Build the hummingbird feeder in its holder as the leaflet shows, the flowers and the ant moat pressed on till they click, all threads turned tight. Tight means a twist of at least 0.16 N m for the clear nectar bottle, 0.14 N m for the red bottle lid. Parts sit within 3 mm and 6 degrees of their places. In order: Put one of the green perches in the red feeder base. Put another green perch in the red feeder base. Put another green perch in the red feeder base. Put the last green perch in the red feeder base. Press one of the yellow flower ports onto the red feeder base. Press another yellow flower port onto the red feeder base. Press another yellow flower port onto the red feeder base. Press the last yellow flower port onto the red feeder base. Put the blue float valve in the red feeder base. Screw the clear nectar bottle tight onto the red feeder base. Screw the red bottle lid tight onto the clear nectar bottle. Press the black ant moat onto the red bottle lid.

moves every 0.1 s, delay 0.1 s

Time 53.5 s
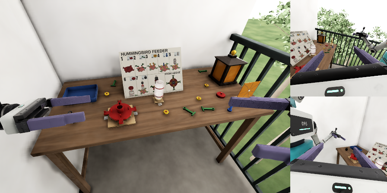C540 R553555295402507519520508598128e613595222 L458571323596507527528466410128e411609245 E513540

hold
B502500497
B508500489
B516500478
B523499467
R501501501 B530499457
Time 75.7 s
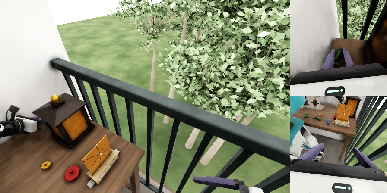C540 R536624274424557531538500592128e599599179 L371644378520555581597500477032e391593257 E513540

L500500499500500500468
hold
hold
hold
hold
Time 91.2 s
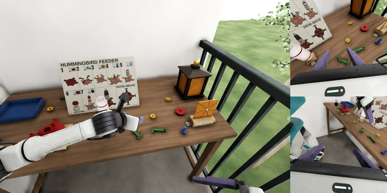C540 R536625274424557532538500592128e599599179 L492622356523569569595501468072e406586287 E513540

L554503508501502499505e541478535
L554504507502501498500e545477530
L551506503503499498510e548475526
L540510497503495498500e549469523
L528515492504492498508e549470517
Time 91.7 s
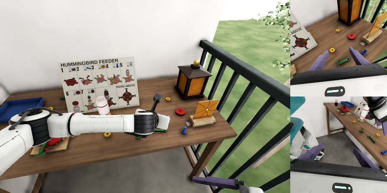C540 R536625274424557531538500592128e599599179 L521624361525565571594500466091e430572306 E513540

L506517486505488499500e540477510
L485519479505484499504e529487504
L478516480504486499500e519496500
L482512484503489499500e513502498
L490508491501493500500
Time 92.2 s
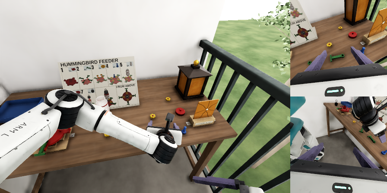C540 R536624274424557531538500592128e599599179 L523632353509558581599500489103e449562311 E513540

L497503496
hold
hold
hold
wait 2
L500510507500500500492e502501499
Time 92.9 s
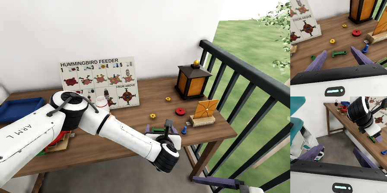C540 R536624274424557531538500592128e599599179 L520634350504557582600500495103e451563310 E513540

L501520513500500500485e506502498
L501522513e507503498
L501519510e506503498
L501511505
hold
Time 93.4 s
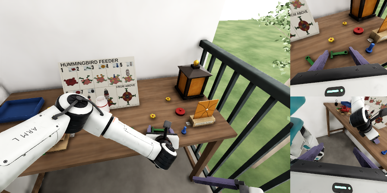C540 R536624274424557531538500592128e599599179 L520643356504557582600500495088e455565309 E513540

hold
L500500500500501500480
hold
L499500500
hold
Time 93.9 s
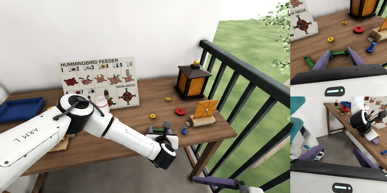C540 R536624274424557531538500592128e599599179 L521644356505557582600500494074e455565309 E513540

L500498500500500500493
L500489500
L499477500500500500504
L498465498499503500500
L496457495499507500500e477466511
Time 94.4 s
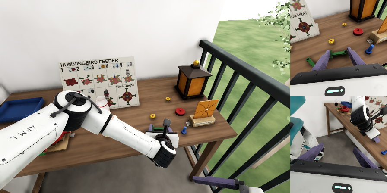C540 R536624274424557531538500592128e599599179 L520639356505557582600500494074e453562310 E513540

L493452494498509500500
L492451493498511501500
L492451492498512501500
Re500500499 L492451491498512501500e465460498
L492451492497512501500e465459494
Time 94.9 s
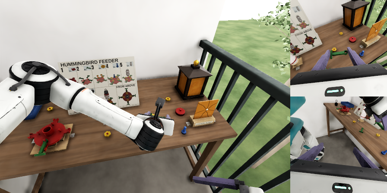C540 R536624274424557531538500592128e599599179 L517613352520560578597500475074e436542314 E513540

L492451492497512501500e461463490
L490451492498513501500e459466485
L489452492498515501500e457467479
L488457493498516501500e454474475
L487463494499517501500e456483473
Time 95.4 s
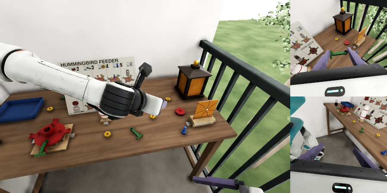C540 R536625274424557531538500592128e599599179 L511585347537563568587500451074e414522307 E513540

L486472495500518500500e460493473
L486482497500518499500e461499473
L485492499501518499500
L485502501502518499500
L485511502502518498500
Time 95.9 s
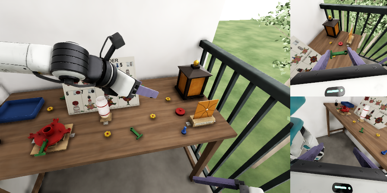C540 R536624274424557532538500592128e599599179 L504572345558563551566500425074e392518292 E513540

L485516503502517498500
L486517504502517498500
L486517503501516498500
L488514502501513498500
L491511501501511498500
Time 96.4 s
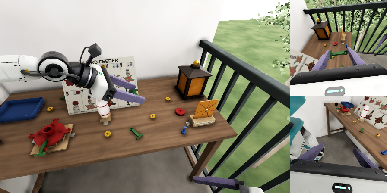C540 R536624274424557532538500592128e599599179 L495579347574559531539500408074e383528285 E513540

L495506500501507499500
hold
hold
hold
hold
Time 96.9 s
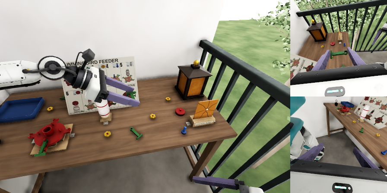C540 R536624274424557531538500592128e599599179 L493582347578557524529500404074e381533285 E513540

B500500501
B500500507
B500500516
B500500525
L499500500 B500500534
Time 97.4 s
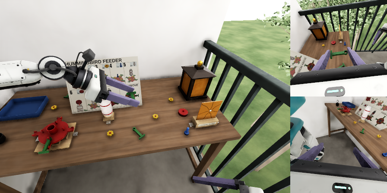C540 R536624274424557531538500592128e598599178 L493582347578557524529500404074e382533286 E513540

B500500542
L499500500 B500500550
B500500557
R499500500 B500500563
B500500568
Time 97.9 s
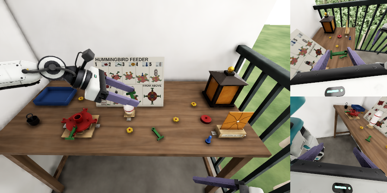C540 R536624274424557531538500592128e598599177 L492582347578557524529500404074e383533287 E513540

B500500572
L499500500 B500500576
B500500578
B500500579
B500500578
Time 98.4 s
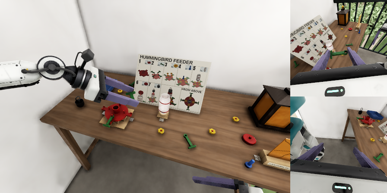C540 R536624274424557531538500592128e598599176 L492582347578557524529500404074e383533288 E513540

B500500577
B500500575
B500500572
B500500568
L501500500 B500500563
